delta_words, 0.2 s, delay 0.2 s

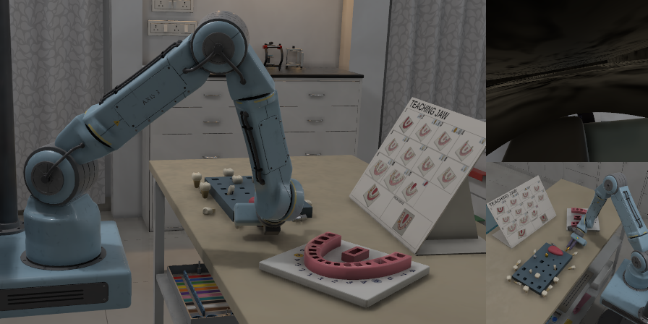R 69 479 1476, -7 53 85, -100 1 -9, 11. Base. Camera 494, 1 23 97, 100 -3 0

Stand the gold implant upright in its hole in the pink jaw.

R up 6 near 1 tipaway 0 close 3 B500500500
